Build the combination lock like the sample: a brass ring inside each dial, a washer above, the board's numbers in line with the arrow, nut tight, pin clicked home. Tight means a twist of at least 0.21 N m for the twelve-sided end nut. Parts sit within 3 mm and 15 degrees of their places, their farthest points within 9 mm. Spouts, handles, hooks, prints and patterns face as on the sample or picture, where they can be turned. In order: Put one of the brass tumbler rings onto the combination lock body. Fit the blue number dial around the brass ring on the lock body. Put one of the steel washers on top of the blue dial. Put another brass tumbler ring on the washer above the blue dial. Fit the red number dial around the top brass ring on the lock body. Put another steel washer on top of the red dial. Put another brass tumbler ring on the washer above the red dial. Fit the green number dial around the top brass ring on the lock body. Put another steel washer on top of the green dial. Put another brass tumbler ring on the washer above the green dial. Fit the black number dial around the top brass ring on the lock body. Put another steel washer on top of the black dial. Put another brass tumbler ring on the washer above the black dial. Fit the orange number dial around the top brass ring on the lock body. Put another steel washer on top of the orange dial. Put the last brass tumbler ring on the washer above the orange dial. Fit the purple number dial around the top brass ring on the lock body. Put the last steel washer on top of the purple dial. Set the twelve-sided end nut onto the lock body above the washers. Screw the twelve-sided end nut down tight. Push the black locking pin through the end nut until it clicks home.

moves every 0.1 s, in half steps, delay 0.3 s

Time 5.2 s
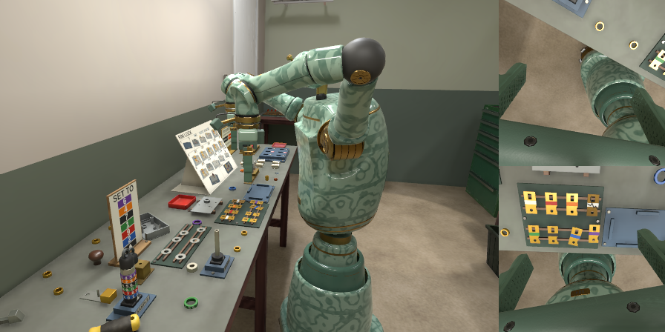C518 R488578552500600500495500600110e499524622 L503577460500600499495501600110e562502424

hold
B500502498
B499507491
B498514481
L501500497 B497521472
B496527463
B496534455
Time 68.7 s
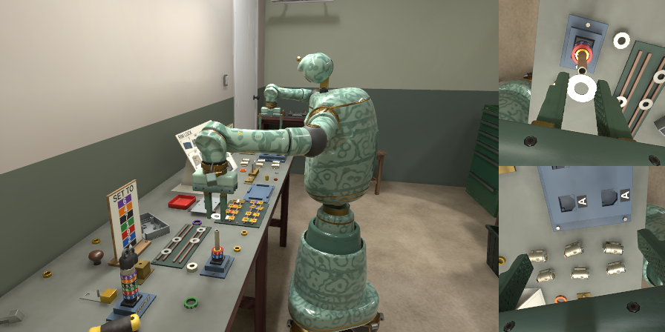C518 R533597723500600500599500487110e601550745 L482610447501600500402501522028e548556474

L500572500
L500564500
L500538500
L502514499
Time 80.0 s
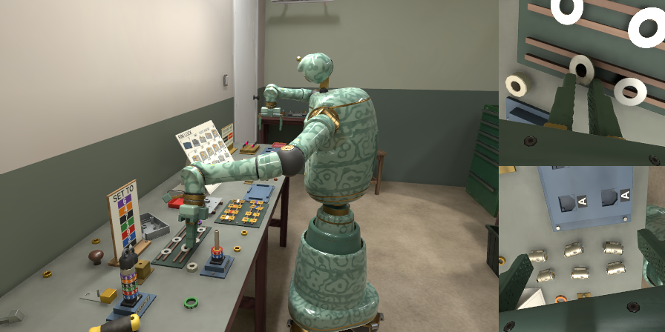C518 R533597723500600500599500487110e601550745 L459638468493595471521530593015e534573482

Le499492498
hold
hold
hold
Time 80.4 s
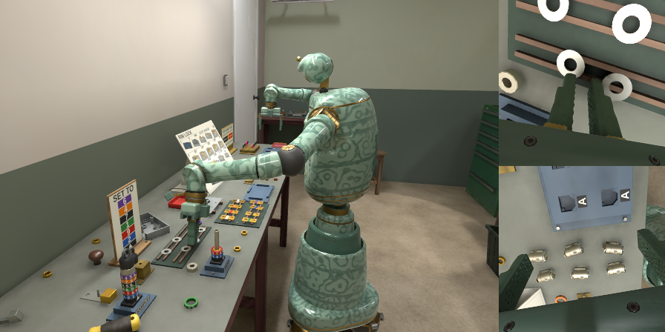C518 R533597723500600500599500487110e601551745 L459638471493595471521530593015e534572482

L497488497513490499500
L490478491523478500500
L486476486528472500500
L486482486527472498500
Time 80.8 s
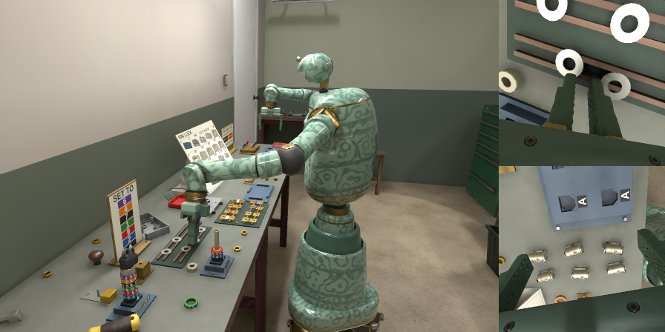C518 R533597723500600500599500487110e601551745 L459638471494596472521529593015e534572482

L484484487526474496500
L484486487526476496500
L491490493516484498500
hold
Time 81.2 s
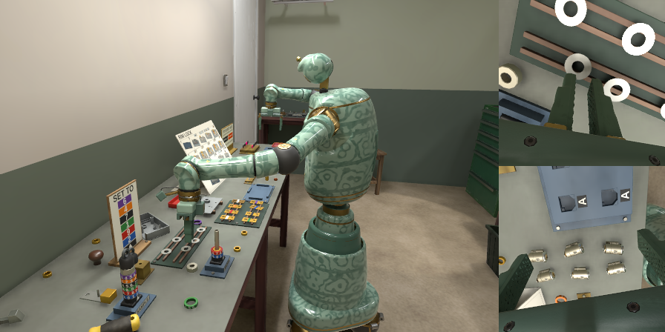C518 R533597723500600500599500487110e601551745 L456633467499600493500507600015e527573486

hold
hold
hold
hold
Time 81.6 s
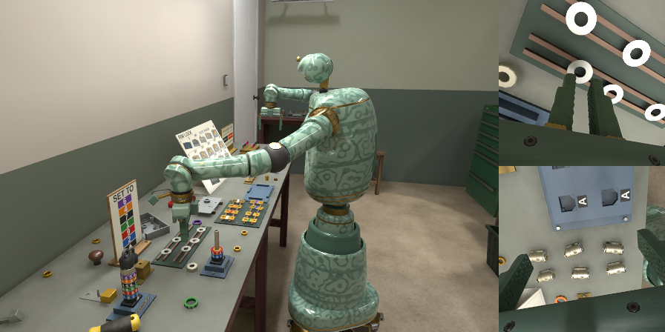C518 R533597723500600500599500487110e601551745 L455631467500600500493500600015e523573489

L500500500500464500529
L500500500500428500500
L500500500500412500500
L502498499500412500500
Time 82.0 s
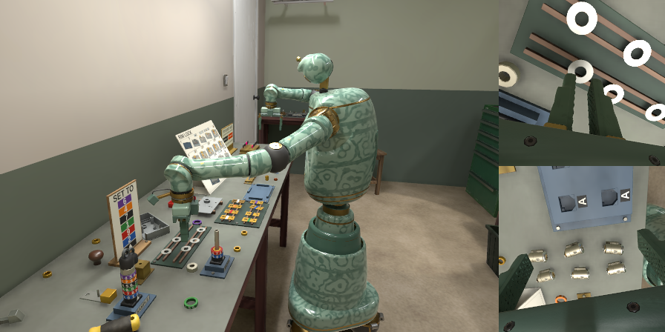C518 R533597723500600500599500487110e601551745 L454632467500600500476500597044e523573489

L502498499500412500500
L502498499500412500500
L500500500502412499500
L500500500502418499500
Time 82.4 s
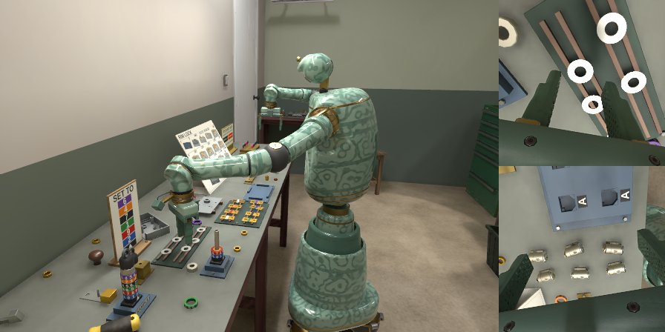C518 R533597723500600500599500487110e601551745 L455632466500600500429500570044e523573489

L500500500500446500500
L502498499
hold
hold
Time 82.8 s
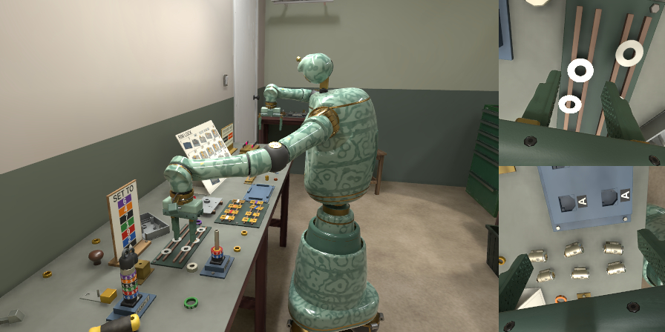C518 R533597723500600500599500487110e601551745 L454632466500600500403500524044e523572489

L502522499
L502542499
L502546499
L501534497
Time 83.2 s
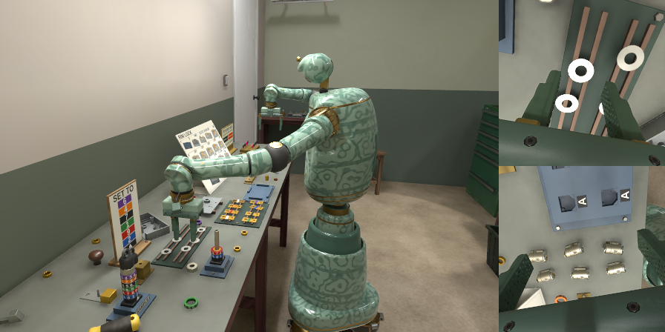C518 R533597723500600500599500487110e601551745 L455635466500600500403500522044e523573489

L502518499
hold
hold
L500498500500500500483
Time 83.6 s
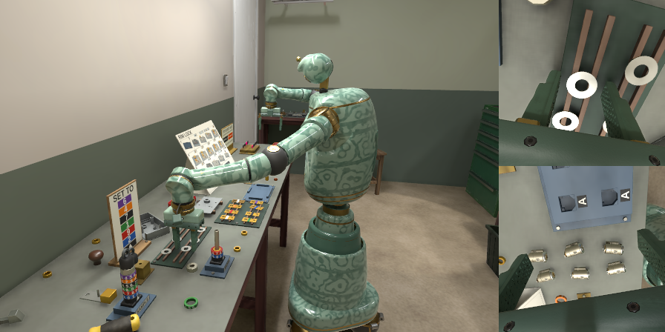C518 R533597723500600500599500487110e601551745 L455641466500600500403500523044e522576491

hold
hold
hold
L500494500
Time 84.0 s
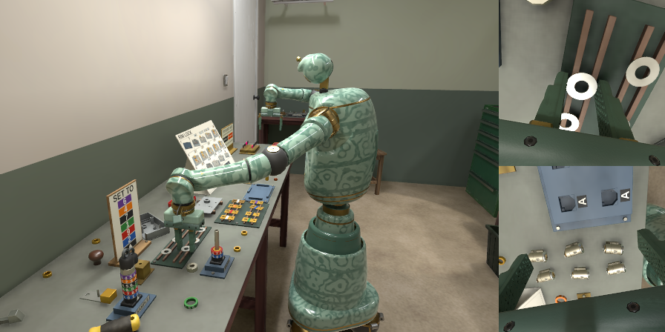C518 R533597723500600500599500487110e601551745 L455641466500600500403500523030e522576491

L500468500
L500436500
L502408499
L504394500
L512392493e511454483
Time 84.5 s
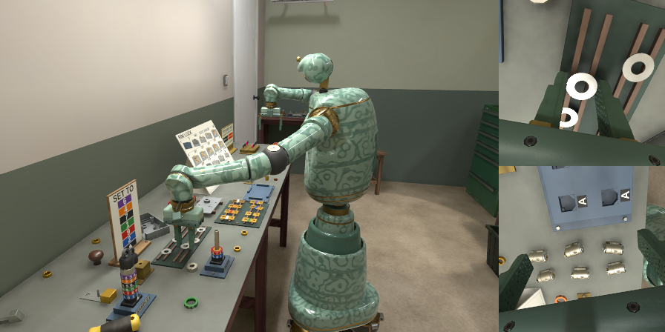C518 R533597723500600500599500487110e601551745 L455634466500600500403500522030e523573490

L524398484
L550422464
L573450449
L587468437
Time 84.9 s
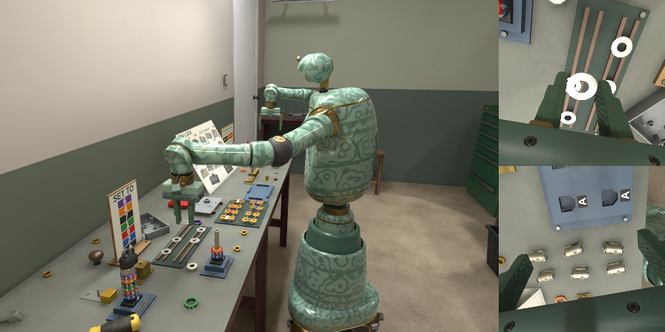C518 R533597723500600500599500487110e601550745 L458610464500600500403500522030e526565486

L587472437
L578476445
L561482458
L536490476
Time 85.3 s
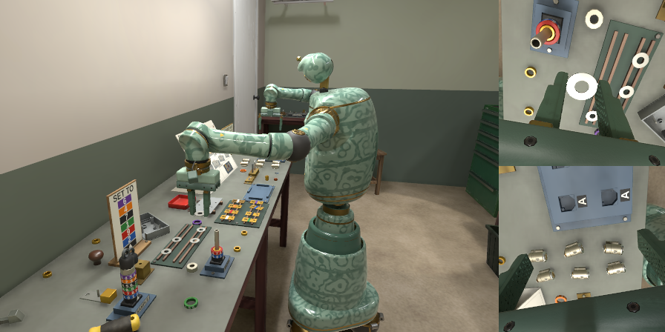C518 R533597723500600500599500487110e601550745 L475604451500600500403500522030e541559477

hold
hold
L500500500
L500504500
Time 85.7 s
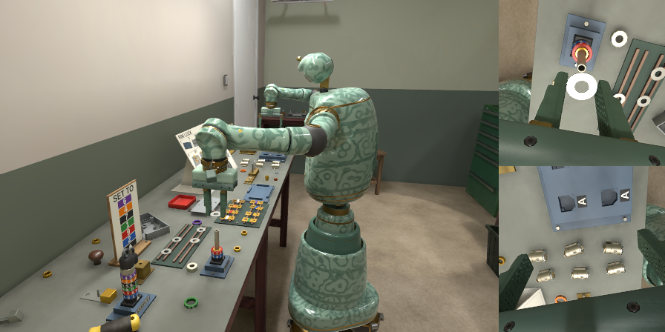C518 R533597723500600500599500487110e601550745 L481602447500600500403500522030e548555474

L500528500
L499556503
L499564503
L500560500
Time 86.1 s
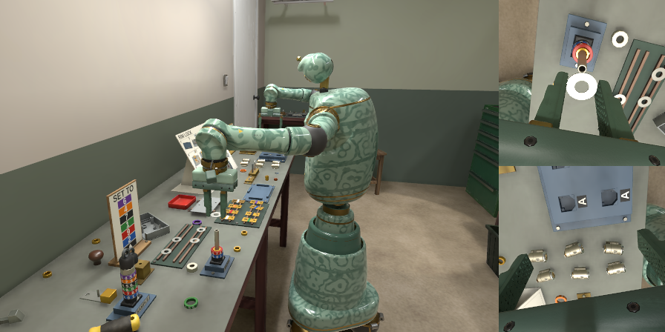C518 R533597723500600500599500487110e601550745 L481606447501600500403501522030e548555474

L502564499
L502572499
L499564498
L499546498
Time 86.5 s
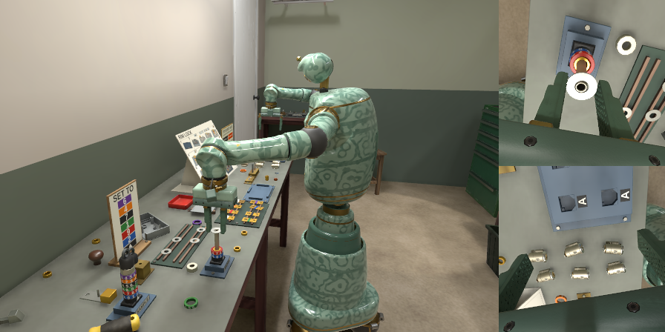C518 R533597723500600500599500487110e601550745 L481618448501600500403500522030e548557474

L500522500
hold
hold
R474512495500520500460 L502498499498500501522
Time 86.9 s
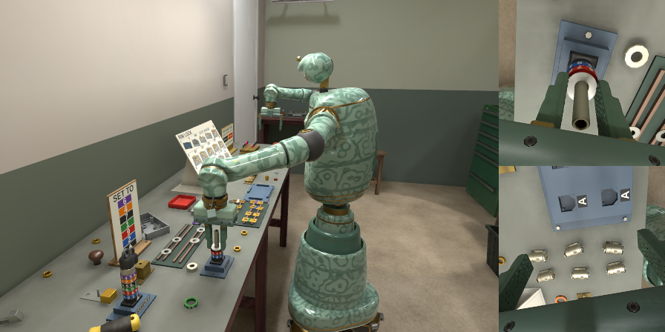C518 R533597723500600500599500487110e601550745 L481628448501600501403500523028e546559475

R444526489500542500460 L502494499
R416538483500560500460 L500466500500504500500
R400544480500570500468 L499434503502512499500
R396548480499574503500 L501406508500522500500
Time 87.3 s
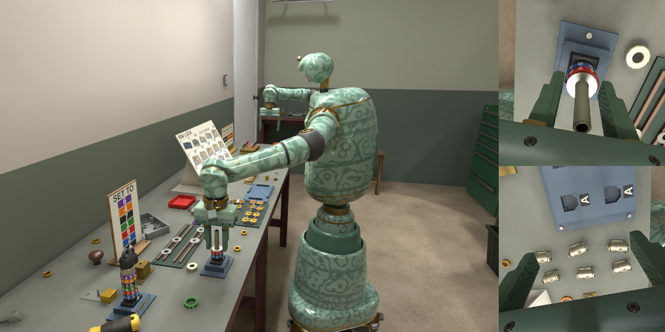C518 R528599722500600500596500473070e595549745 L482628447500600500403500522050e547559475

R394548480499576503500 L501398521500532500500
R393548478499578503500 L506418555500536500500
R392548479501578502500 L508450589502538499500
R393548478501576502500 L511474609502538499500e531486492
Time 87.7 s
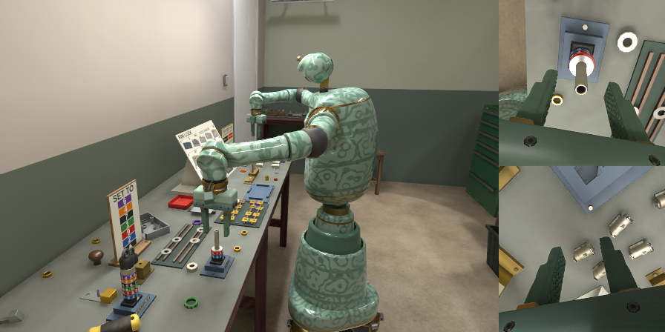C518 R504610718501600500566499425038e574548741 L481609451500600500408500539050e550555474

R395548478501576502500 L512482615502538499500
R398554479501578504500 L512486617502538499500
R408560483501576504500 L513488619502538499500
R440564489500564504500 L511488620502538499500
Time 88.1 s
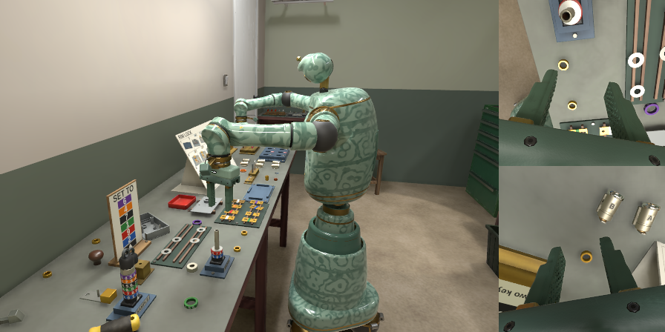C518 R483620714501600500517500401038e553554730 L483603472500600499422500562050e556551473

R472562494499548503500 L511488620501538497500
R491540499501528502500 L513486619503538497500
L513488619504538499500
L513488619502538499500
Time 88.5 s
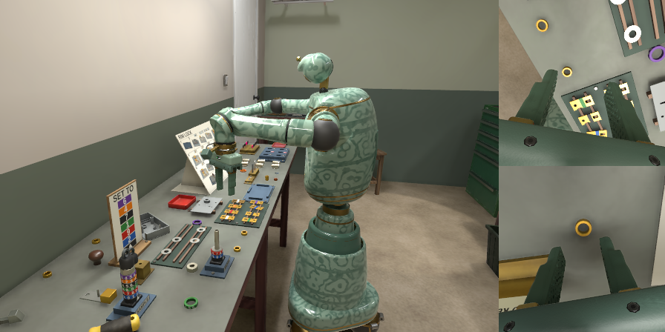C518 R472632712501600500479500402038e542563720 L485600493500600499439501579050e555551473

L512488615502536499500
L509490603502532499500
L508492583501526497500
L507494547502516499500
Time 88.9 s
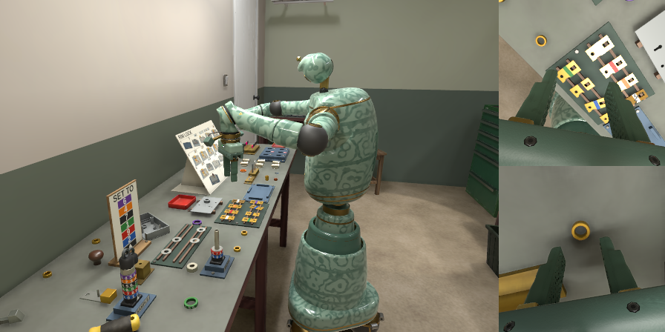C518 R472634712500600500474500403038e541564719 L488598517499600499462500592050e545557475

L505498518502506499500
hold
hold
R509522496 L500498500
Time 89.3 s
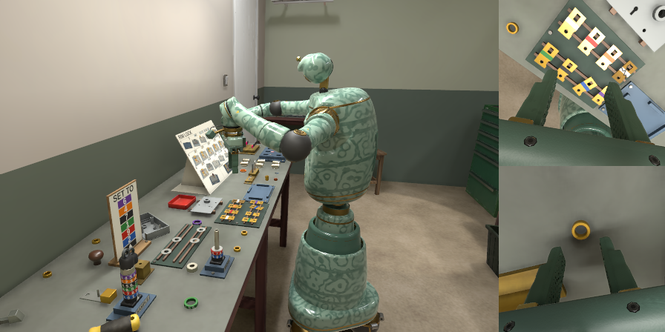C518 R472634712500600500474500403038e541564719 L489597528500600500474500596050e538561478

R517542494498500501500
R513546495
R506534498
R502518499
